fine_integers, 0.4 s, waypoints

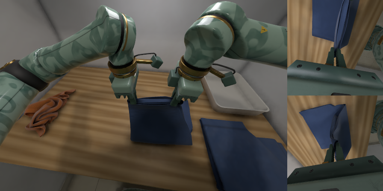R 431 -66 986, 6 11 -99, -100 -1 -6, 8. L 425 73 981, 5 -11 -99, -100 -1 -5, 8. Base. Head 7 47. Camera 195 9 1258, 67 8 -74, 12 -99 0
43094,-6633,98576,-21547,21225,549,798,42526,7279,98067,21999,-21763,1698,785,0,0,0,1198,8282

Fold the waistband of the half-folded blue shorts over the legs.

47694,-6461,96740,-21897,21469,1222,564,46950,7409,96182,21891,-21374,1064,507,-7,2,0,1199,8282
